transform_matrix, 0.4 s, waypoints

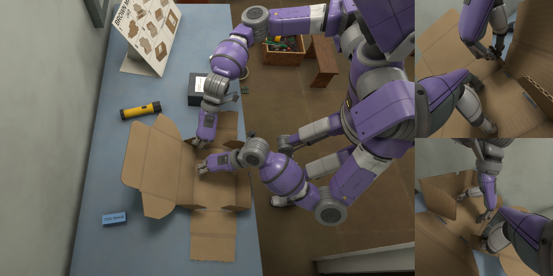R 552 88 66, 28 -1 -96, 6 100 1, 0, tips 12 38 124, 17 50 125, 4 50 124, -13 50 121. L 501 178 16, 2 0 -100, -100 6 -2, 86, tips 14 5 124, 21 -97 126, 5 -95 125, -12 -97 122. Base. Camera 576 529 948, -4 -46 -89, -100 3 4
right matrix: -0.959 0.057 0.278 0.552 0.057 0.998 -0.011 0.088 -0.279 0.005 -0.960 0.066; gripper: 0.000; thumb: 0.012 0.038 0.124; index: 0.017 0.050 0.125; middle: 0.004 0.050 0.124; ring: -0.013 0.050 0.121
left matrix: -0.062 -0.998 0.019 0.501 -0.998 0.062 0.004 0.178 -0.005 -0.019 -1.000 0.016; gripper: 0.086; thumb: 0.014 0.005 0.124; index: 0.021 -0.097 0.126; middle: 0.005 -0.095 0.125; ring: -0.012 -0.097 0.122
base: 0.000 0.000 0.000

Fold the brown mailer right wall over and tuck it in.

right matrix: -0.983 0.055 0.173 0.522 0.054 0.998 -0.011 0.090 -0.173 -0.002 -0.985 0.032; gripper: 0.001; thumb: 0.019 0.066 0.111; index: 0.019 0.035 0.118; middle: 0.004 0.044 0.122; ring: -0.012 0.046 0.120
left matrix: -0.062 -0.998 -0.002 0.500 -0.998 0.062 0.003 0.179 -0.002 0.002 -1.000 0.003; gripper: 0.088; thumb: 0.017 0.000 0.125; middle: 0.003 -0.108 0.125; ring: -0.012 -0.098 0.122
